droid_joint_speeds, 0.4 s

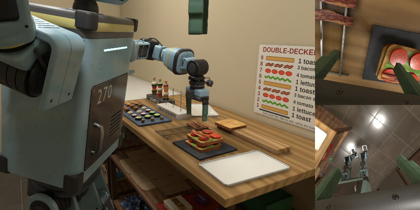R joints -11 141 48 102 -41 92 -135, 360 -240 467, 0 0 -100, 0 -100 0, 110. L joints 102 90 -107 126 81 -78 76, 300 430 109, 1 0 -100, 64 -77 1, 110. Torso joints 509. Base. Camera 403 -729 457, -23 94 -25, 97 23 0

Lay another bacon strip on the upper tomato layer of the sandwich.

[-0.02, 0.00, 0.01, 0.00, -0.01, 0.00, 0.00, 0.00, -0.06, 0.30, -0.14, -0.46, 0.01, 0.23, -0.74, 0.00, 0.002, 0.000, 0.000, 0.000]
